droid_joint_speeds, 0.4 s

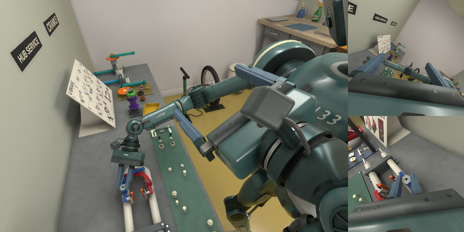R joints 51 26 -55 65 -83 53 -61, 595 -60 916, 23 76 -60, 96 -28 0, 22. L joints 54 14 2 139 -100 90 37, 338 69 1357, 38 -92 -7, -85 -37 38, 110. Torso joints 464. Base. Camera 403 309 1518, -1 -77 -63, -100 6 -5

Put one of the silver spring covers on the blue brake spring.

[-0.01, 0.00, 0.00, -0.01, 0.00, -0.01, -0.02, 0.83, 0.00, 0.00, 0.00, 0.00, 0.00, 0.00, 0.00, 0.00, 0.000, 0.000, 0.000, 0.000]
